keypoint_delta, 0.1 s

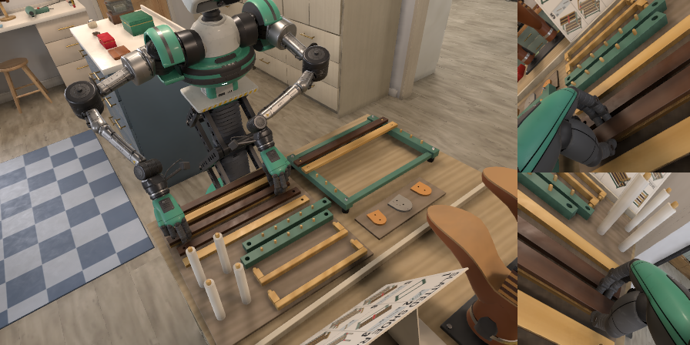R -322 805 692, 1 100 -1, 51 -2 -86, 24, tips 15 28 125, 24 66 125, 6 66 125, -10 40 64, -21 39 58. L -33 805 864, 1 100 -1, -51 1 86, 24, tips 15 -28 124, 24 -66 125, 6 -66 125, -10 -40 64, -21 -39 58. Base. Camera 839, -7 65 76, 99 11 0

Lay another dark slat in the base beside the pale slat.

R499491501509501486493501513t501518494i499491498m500491497r500500497l501500498 L499491501509501486493501512t501483495i499507498m499508497r500500497l501500498 B500500500
